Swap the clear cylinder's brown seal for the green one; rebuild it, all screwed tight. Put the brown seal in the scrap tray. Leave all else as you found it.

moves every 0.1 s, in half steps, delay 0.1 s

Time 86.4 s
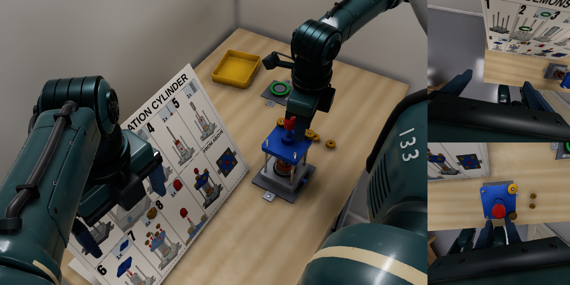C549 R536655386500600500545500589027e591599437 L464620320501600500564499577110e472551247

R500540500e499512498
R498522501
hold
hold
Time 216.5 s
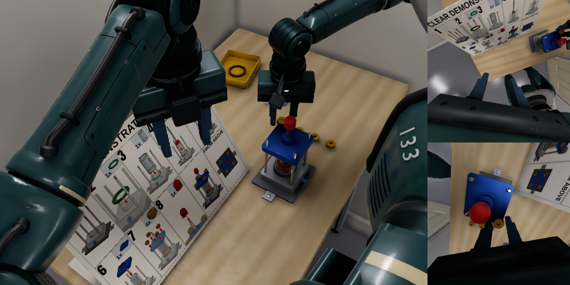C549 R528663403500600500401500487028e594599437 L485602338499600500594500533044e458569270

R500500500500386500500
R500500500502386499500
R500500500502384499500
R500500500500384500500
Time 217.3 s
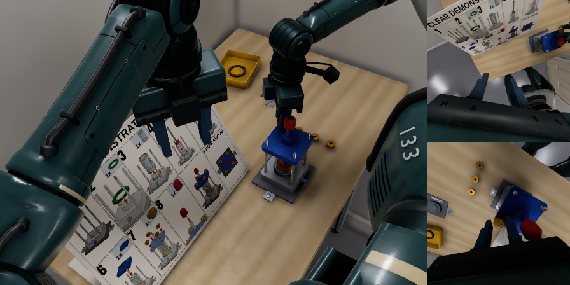C549 R528663403500600500518500402028e593596438 L485602338499600500594500533044e458568270

hold
R500500500500500500500
hold
R500500500500500500472
R500500500500504500500
R500500500500514500500
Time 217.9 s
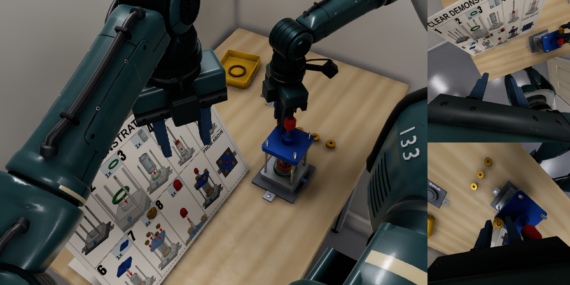C549 R528663403500600500528500404028e593596438 L485602338499600500594500533044e458568270

R500500500500550500500
R500500500500588500500e502500501
R500500500500608500500
R500500500500614500500
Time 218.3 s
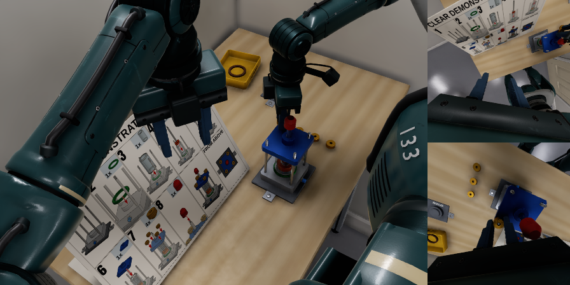C549 R528663403500600500491500400022e593596438 L485602338499600500594500533044e458568270

R500500500499614502500
R500500500499614502500e502504499
R500500500498614501500
R500500500498616501500
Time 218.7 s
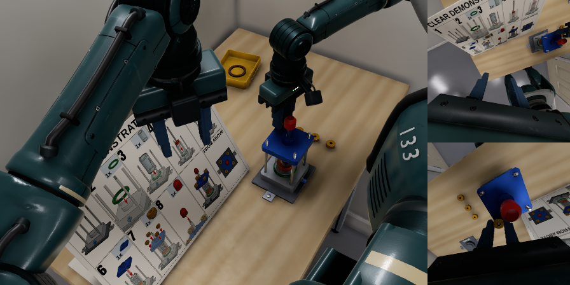C549 R528663403500600501412500452021e594598438 L485602338499600500594500533044e458569270

R500500500498616501500
R500500500498614501500e504502501
R500500500498614501500
R500500500500616500500
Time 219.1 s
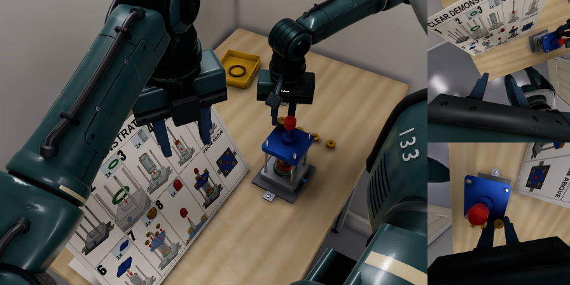C549 R528663403500600500404500527021e594600437 L485602338499600500594500533044e458568271

R500500500500616500500
R500500500501616502500
R500500500501614502500e502506499
R500500500498614501500
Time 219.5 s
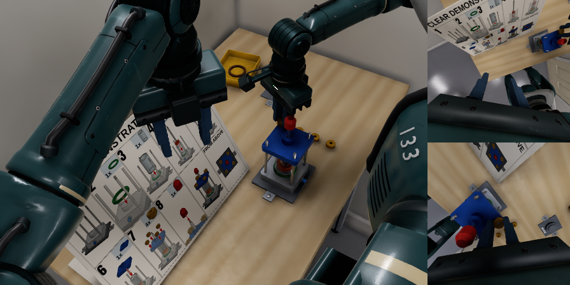C549 R528663402501600500460500592021e594602437 L485602338499600500594500533044e458568271

R500500500498616501500
R500500500500616500500e502506499
R500500500500614500500
R500500500501614502500
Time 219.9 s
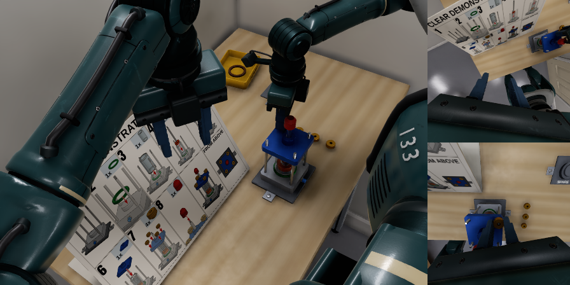C549 R528663402501600500554500584021e594604437 L485602338499600500594500533044e458569270

R501500502501616502500e504508499
R501500502498616501500
R501500502498616501500
R501500502501614502500e502504499
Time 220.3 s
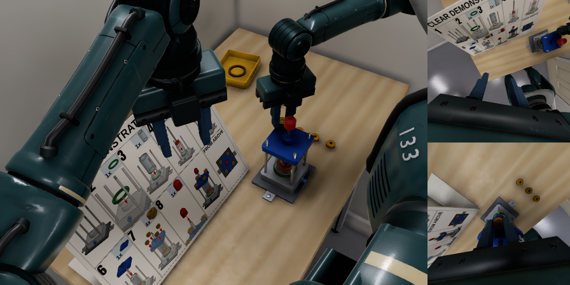C549 R528663402500600500598500522021e595605437 L485602338499600500594500533044e458569270

R501500502501614502500
R501500502501608502500
R501500502501566502500
R501500502501522502500
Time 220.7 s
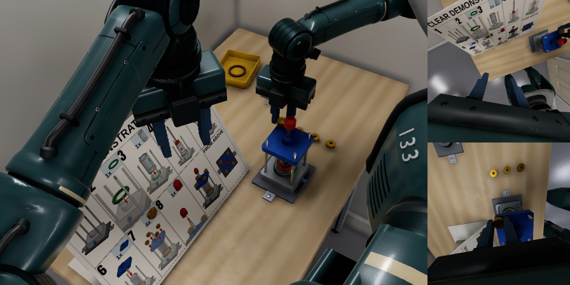C549 R528663402500600500581500441021e595607436 L485602338499600500594500533044e458569270

hold
hold
R501500502500496500515
R501500502500486500507
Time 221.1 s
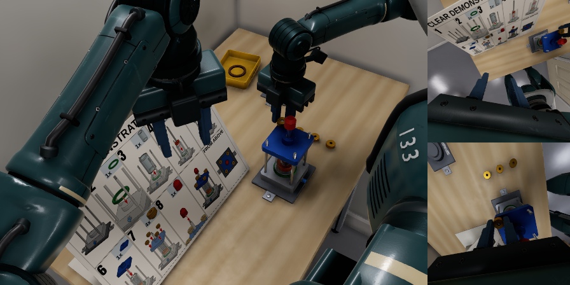C549 R528663403500600500574500433023e595608436 L485602338499600500594500533044e458569271

R500500500501448502500
R499500498502412501500
R499498498502394499500e497486503
R499500498500386500500
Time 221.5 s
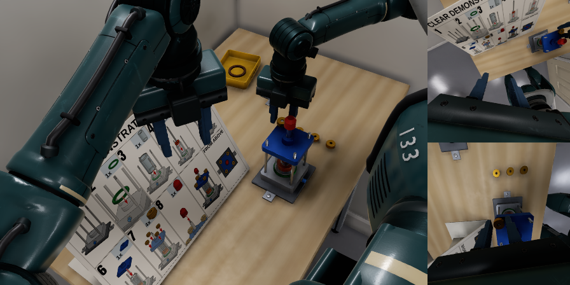C549 R528663403500600500594500465028e595607436 L485602338499600500594500533044e458569271

R500500500500384500500
R501500502500386500500
R500500500500386500500e499484502
R500500500502384499500
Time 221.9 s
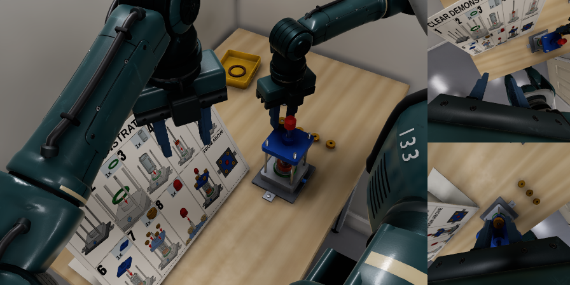C549 R528663403500600500581500558028e595604437 L485602338499600500594500533044e458569271

R500500500502384499500
R500500500500386500500
R500500500500386500500
R500500500502384499500e496488501
